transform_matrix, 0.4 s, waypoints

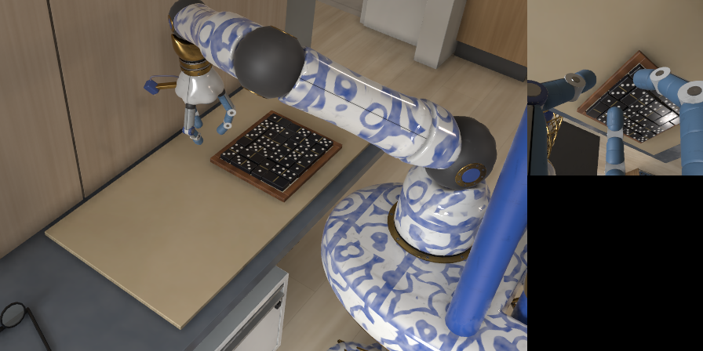R 548 24 135, -7 -8 -99, 20 -98 6, 42, tips 0 -29 146, 25 14 147, -25 15 147. Base. Camera -147 835 995, 41 -61 -68, -80 -60 5
matrix: 0.977 0.201 -0.070 0.548 0.196 -0.978 -0.075 0.024 -0.083 0.060 -0.995 0.135; gripper: 0.042; thumb: 0.000 -0.029 0.146; index: 0.025 0.014 0.147; middle: -0.025 0.015 0.147
base: 0.000 0.000 0.000

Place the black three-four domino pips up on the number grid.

matrix: 0.946 0.325 -0.005 0.552 0.325 -0.946 -0.001 0.072 -0.005 -0.001 -1.000 0.122; index: 0.026 0.014 0.147; middle: -0.026 0.014 0.147
